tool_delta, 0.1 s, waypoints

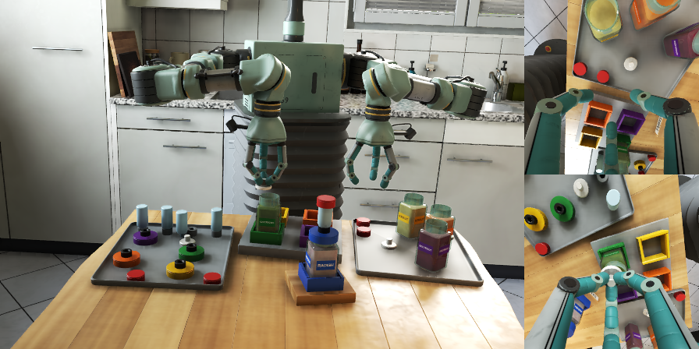R 18 349 1156, -1 100 0, 82 1 57, 7, tips 0 -12 145, 10 6 145, -10 6 145. L 282 361 1228, -1 100 -1, 64 0 -77, 61, tips 0 39 146, 33 -19 146, -33 -19 146. Base. Camera 525, 1 28 96, 100 -4 0

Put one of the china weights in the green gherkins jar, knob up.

R495512498500500500504t500520488i475486481m525486481 L574536509500501475499t500500500i500500500m500500500 B499500500
